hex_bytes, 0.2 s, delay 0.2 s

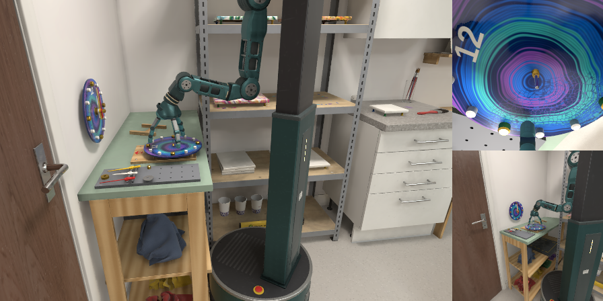R -229 403 1122, 1 100 -1, 100 0 7, 140, tips 0 -84 153, 73 42 153, -58 33 158. Base. Camera 1330, 0 38 93, 100 0 0

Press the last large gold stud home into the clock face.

800800800800800800000800800800800800800800800800800800800
